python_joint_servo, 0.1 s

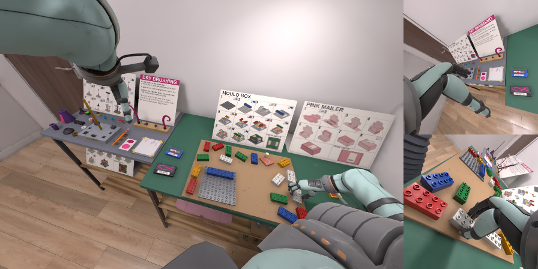R joints -50 43 43 99 127 -82 -56, 110 -563 29, 0 0 -100, 85 53 0, 29, tips 13 17 105, 18 58 106, 4 59 106. L joints 133 38 -91 94 119 -91 112, 475 -43 398, 0 0 -100, -100 0 0, 81, tips 13 10 103, 18 -89 104, 3 -90 105. Torso joints 261. Base. Camera 121 -48 594, 61 -41 -67, -52 -85 5
right.servo_j([-0.867, 0.743, 0.749, 1.733, 2.211, -1.424, -0.975])
right.gripper.move(0.029)
right.move_thumb(0.013, 0.017, 0.105)
right.move_index(0.018, 0.058, 0.106)
right.move_middle(0.004, 0.059, 0.106)
left.servo_j([2.325, 0.657, -1.594, 1.640, 2.083, -1.590, 1.956])
left.gripper.move(0.081)
left.move_thumb(0.013, 0.010, 0.103)
left.move_index(0.018, -0.089, 0.104)
left.move_middle(0.003, -0.090, 0.105)
torso.move(0.261)
base.move(0.000, 0.000, 0.000)

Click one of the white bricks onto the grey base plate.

right.servo_j([-0.869, 0.742, 0.750, 1.735, 2.213, -1.425, -0.976])
right.gripper.move(0.014)
right.move_thumb(0.014, 0.025, 0.103)
right.move_index(0.018, 0.055, 0.105)
right.move_middle(0.004, 0.058, 0.105)
